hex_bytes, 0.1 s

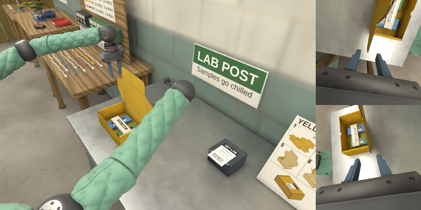R -1 564 735, -39 77 50, 80 2 59, 42. L -233 554 1067, 9 99 -15, -81 -1 -59, 40. Base. Camera 787, -1 59 81, 100 1 0

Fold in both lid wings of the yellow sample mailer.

7FC8098328038087FFA49802806811800800800A3B800800800
